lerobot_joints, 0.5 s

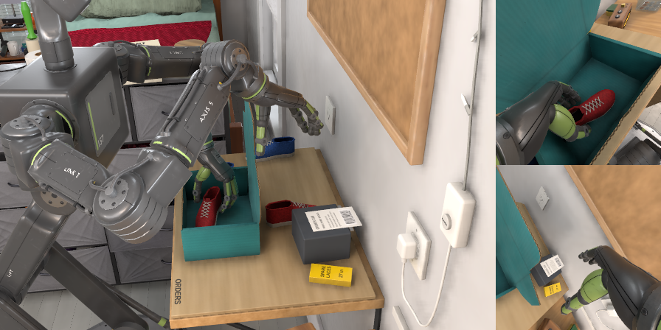R joints 88 40 -56 103 77 -85 15, 515 -122 337, 14 -4 -99, 74 67 8, 96, tips 15 -12 123, 21 106 124, 4 106 125, -13 107 122, -28 104 102. L joints 75 44 -102 137 41 -68 96, 314 57 53, -25 -22 -94, -95 22 20, 55, tips 16 -12 124, 21 -81 126, 4 -81 125, -12 -81 121, -27 -82 109. Torso joints 425. Base. Camera 574 -1062 836, -12 85 -51, 99 12 -4
{"right_j1.pos": 88.3, "right_j2.pos": 39.9, "right_j3.pos": -56.0, "right_j4.pos": 102.9, "right_j5.pos": 76.6, "right_j6.pos": -84.8, "right_j7.pos": 15.5, "right_grip.pos": 100, "right_thumb_x.pos": 15.0, "right_thumb_y.pos": -12.1, "right_thumb_z.pos": 123.1, "right_index_x.pos": 21.1, "right_index_y.pos": 105.7, "right_index_z.pos": 124.2, "right_middle_x.pos": 4.0, "right_middle_y.pos": 106.4, "right_middle_z.pos": 125.3, "right_ring_x.pos": -12.5, "right_ring_y.pos": 106.7, "right_ring_z.pos": 121.6, "right_little_x.pos": -28.2, "right_little_y.pos": 104.4, "right_little_z.pos": 102.2, "left_j1.pos": 75.3, "left_j2.pos": 44.4, "left_j3.pos": -101.8, "left_j4.pos": 137.2, "left_j5.pos": 40.7, "left_j6.pos": -68.3, "left_j7.pos": 95.8, "left_grip.pos": 57, "left_thumb_x.pos": 15.6, "left_thumb_y.pos": -11.6, "left_thumb_z.pos": 124.5, "left_index_x.pos": 20.6, "left_index_y.pos": -81.4, "left_index_z.pos": 125.6, "left_middle_x.pos": 4.3, "left_middle_y.pos": -81.2, "left_middle_z.pos": 125.1, "left_ring_x.pos": -12.1, "left_ring_y.pos": -80.8, "left_ring_z.pos": 121.4, "left_little_x.pos": -27.2, "left_little_y.pos": -81.8, "left_little_z.pos": 109.1, "t1.pos": 424.8, "forward.pos": 0.0, "left.pos": 0.0, "turn_left.pos": 0.0}

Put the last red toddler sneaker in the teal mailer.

{"right_j1.pos": 88.2, "right_j2.pos": 39.9, "right_j3.pos": -56.1, "right_j4.pos": 103.0, "right_j5.pos": 76.6, "right_j6.pos": -84.7, "right_j7.pos": 15.5, "right_grip.pos": 100, "right_thumb_x.pos": 14.9, "right_thumb_y.pos": -12.0, "right_thumb_z.pos": 123.1, "right_index_x.pos": 21.1, "right_index_y.pos": 105.6, "right_index_z.pos": 124.3, "right_middle_x.pos": 3.9, "right_middle_y.pos": 106.3, "right_middle_z.pos": 125.3, "right_ring_x.pos": -12.6, "right_ring_y.pos": 106.7, "right_ring_z.pos": 121.6, "right_little_x.pos": -28.2, "right_little_y.pos": 104.3, "right_little_z.pos": 102.2, "left_j1.pos": 80.7, "left_j2.pos": 44.6, "left_j3.pos": -100.1, "left_j4.pos": 139.4, "left_j5.pos": 47.5, "left_j6.pos": -69.2, "left_j7.pos": 95.4, "left_grip.pos": 57, "left_thumb_x.pos": 14.6, "left_thumb_y.pos": -11.8, "left_thumb_z.pos": 124.5, "left_index_x.pos": 20.5, "left_index_y.pos": -81.6, "left_index_z.pos": 125.6, "left_middle_x.pos": 4.3, "left_middle_y.pos": -81.6, "left_middle_z.pos": 125.0, "left_ring_x.pos": -12.1, "left_ring_y.pos": -81.7, "left_ring_z.pos": 121.4, "left_little_x.pos": -27.7, "left_little_y.pos": -84.0, "left_little_z.pos": 109.1, "t1.pos": 425.4, "forward.pos": -0.1, "left.pos": -0.1, "turn_left.pos": 0.0}
